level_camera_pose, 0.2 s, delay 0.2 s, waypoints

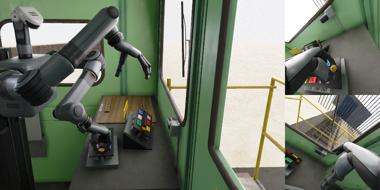R -38 226 947, 0 100 0, 100 0 -6, 96, tips 17 -13 122, 29 106 123, 6 107 125, -18 107 121. L -171 553 927, -1 100 2, -84 1 -54, 10, tips 16 -28 123, 25 -63 124, 6 -45 64, -14 -43 56. Base. Camera 639, 0 31 95, 100 -1 0
R490556487500600500600500494096t500500500i500500500m500500500r500500500 L457638482499600502416501446010t500500500i500500500m500500500r500500500 B500500500

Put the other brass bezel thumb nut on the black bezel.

R491557487500600500600500494096 L458639482501600500402501521000t503484496i499515495m500500501
